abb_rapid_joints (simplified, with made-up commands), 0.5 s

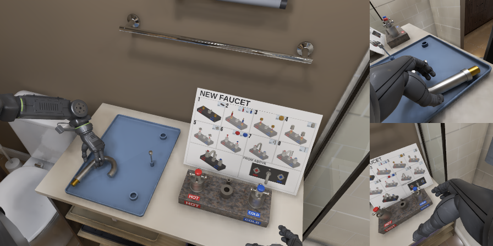R joints 9 76 -1 123 79 -54 76, 487 -275 260, 16 74 -66, 92 -36 -18, 81, tips 13 -10 103, 18 89 104, 3 90 105, -11 90 102, -24 88 86. L joints 85 67 -121 76 144 -68 -83, 404 362 33, -38 -10 -92, -24 97 0, 41, tips 13 -13 104, 20 -65 105, 5 -67 105, -8 -34 56, -17 -32 50. Torso joints 762. Base. Camera 182 -295 885, 52 46 -72, 67 -74 1
T_ROB_R: MoveAbsJ [9.4,76.1,-0.8,122.7,79.0,-53.9,75.9], v10, fine, tool0;
T_ROB_R: g_MoveTo 80.6;
T_ROB_R: Set_thumb [12.5,-10.4,103.3];
T_ROB_R: Set_index [17.7,89.0,104.3];
T_ROB_R: Set_middle [3.3,89.6,105.3];
T_ROB_R: Set_ring [-10.5,89.9,102.2];
T_ROB_R: Set_little [-23.6,87.9,85.7];
T_ROB_L: MoveAbsJ [85.1,66.6,-120.8,76.5,143.8,-68.2,-83.2], v10, fine, tool0;
T_ROB_L: g_MoveTo 40.8;
T_ROB_L: Set_thumb [12.9,-12.5,104.4];
T_ROB_L: Set_index [20.2,-65.2,105.1];
T_ROB_L: Set_middle [5.0,-66.6,105.3];
T_ROB_L: Set_ring [-8.2,-33.8,55.6];
T_ROB_L: Set_little [-17.5,-32.5,50.3];
Set_torso [762.1];
Set_base [0.0,0.0,0.0];

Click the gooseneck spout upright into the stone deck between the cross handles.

T_ROB_R: MoveAbsJ [9.4,76.1,-0.7,122.8,79.0,-53.9,75.9], v10, fine, tool0;
T_ROB_L: MoveAbsJ [83.0,65.5,-120.4,75.1,144.3,-67.2,-84.6], v30, fine, tool0;
T_ROB_L: g_MoveTo 32.2;
T_ROB_L: Set_thumb [13.0,-17.9,104.4];
T_ROB_L: Set_index [20.2,-60.9,105.1];
T_ROB_L: Set_middle [4.9,-61.1,105.3];
T_ROB_L: Set_little [-17.2,-32.5,50.4];
Set_base [0.1,-0.1,0.0];
